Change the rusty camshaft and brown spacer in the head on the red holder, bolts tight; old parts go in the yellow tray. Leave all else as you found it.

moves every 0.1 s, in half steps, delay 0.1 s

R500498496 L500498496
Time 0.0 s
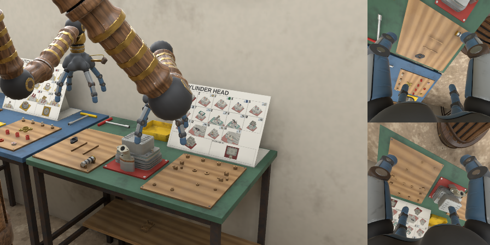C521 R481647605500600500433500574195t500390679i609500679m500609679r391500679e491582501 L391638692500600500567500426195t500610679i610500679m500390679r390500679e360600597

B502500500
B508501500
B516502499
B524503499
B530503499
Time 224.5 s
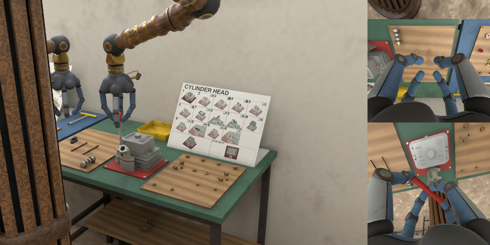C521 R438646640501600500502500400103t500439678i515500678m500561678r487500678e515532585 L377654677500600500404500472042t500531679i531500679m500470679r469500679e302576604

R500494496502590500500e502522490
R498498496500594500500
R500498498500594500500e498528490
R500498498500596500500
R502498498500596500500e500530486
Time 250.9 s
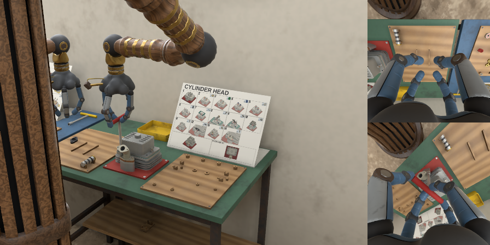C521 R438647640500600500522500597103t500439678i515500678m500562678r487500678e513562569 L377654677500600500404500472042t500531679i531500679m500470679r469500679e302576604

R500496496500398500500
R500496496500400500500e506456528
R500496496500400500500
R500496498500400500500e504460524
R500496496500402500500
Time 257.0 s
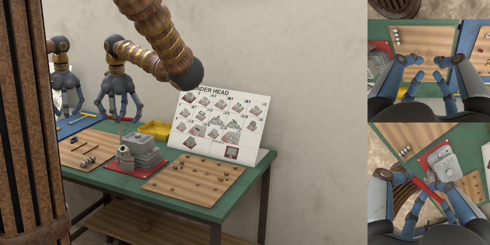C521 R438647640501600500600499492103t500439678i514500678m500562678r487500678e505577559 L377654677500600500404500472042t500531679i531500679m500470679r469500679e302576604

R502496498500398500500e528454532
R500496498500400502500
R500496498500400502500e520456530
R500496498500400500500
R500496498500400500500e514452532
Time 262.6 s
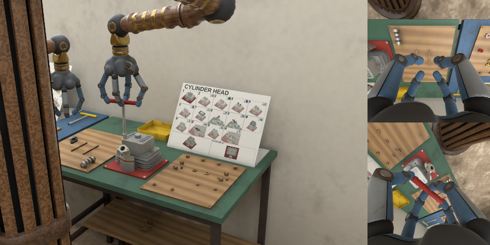C521 R444629636500600500412500547103t500439678i514500678m500561678r487500678e527537574 L377654677500600500404500472042t500531679i531500679m500470679r469500679e302576604

R514508490500598500500e504540476
R510514492500598500500e498544478
R510516492500598500500e494550476
R510516494500600498500e492550474
R508518492500600498500e488552474
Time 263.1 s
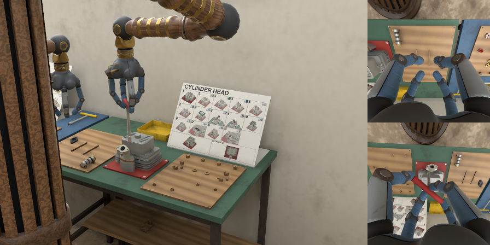C521 R448632634500600500487500599103t500439678i514500678m500561678r487500678e527550567 L377654677500600500404500472042t500531679i531500679m500470679r469500679e302576604

R508518492500600500500e486554472
R504518494502602500500e482554472
R500520496502602500500e476556474
R498520496500604500500e470558474
R500522496500606500500e466558473
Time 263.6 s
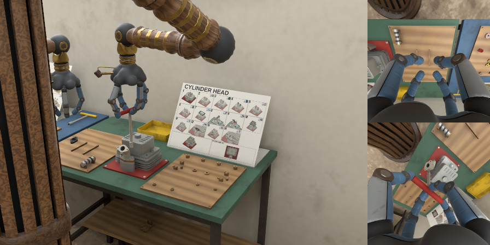C521 R449638634499600500576501565103t500439678i514500678m500561678r487500678e521566558 L377654676500600500404500472042t500531679i531500679m500470679r469500679e302576604

R500520496500606498500e464556471
R500518496502606498500e462554471
R498516496502606498500e460552471
R500514496502600500500e458548473
R498514496500564500500e466536479
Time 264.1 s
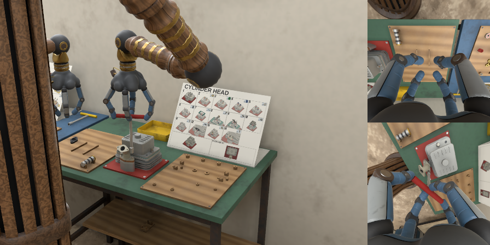C521 R449643634500600500595500469103t500439678i514500678m500561678r487500678e511581549 L377654677500600500404500472042t500531679i531500679m500470679r469500679e302576604

R500514496500522498500e476522488
R500510498502502498500
hold
R498498496
R498498496
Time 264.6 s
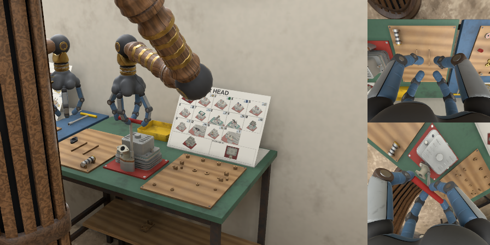C521 R449646634500600500587500451103t500439678i514500678m500561678r487500678e508584547 L377654677500600500404500472042t500531679i531500679m500470679r469500679e302576604

hold
hold
R500498498
R502500498
R502504498
R500506496
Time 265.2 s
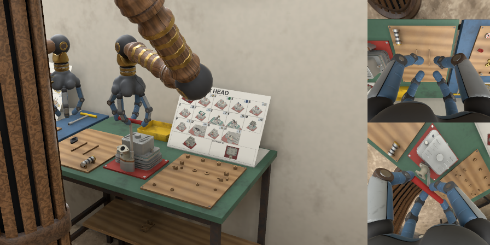C521 R449647634500600500587500452103t500439678i514500678m500561678r487500678e507584547 L377654677500600500404500472042t500531679i531500679m500470679r469500679e302576604

hold
hold
hold
R500500498500454500500
R500500498500408500500e534458531
R500498498500394500500
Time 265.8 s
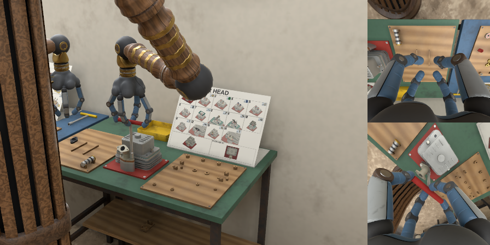C521 R449648634500600500597500474103t500439678i514500678m500562678r487500678e511580550 L377653676500600500404500472042t500531679i531500679m500470679r469500679e302576604

R500498498500394500500e537448535
R500498498500394500500
R500498498500394500500e531448536
R500498496500396500500
R500498496500398500500e521448534
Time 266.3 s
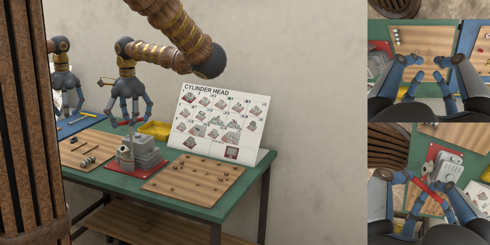C521 R449648634500600500572499569103t500439678i514499678m500561678r487500678e520567558 L377654676500600500404500472042t500531679i531500679m500470679r469500679e302576604

R500498498500400500500
R500498498500400500500e513448534
R498498498500400500500
R498496498500400500500e508452530
R498496496500398500500
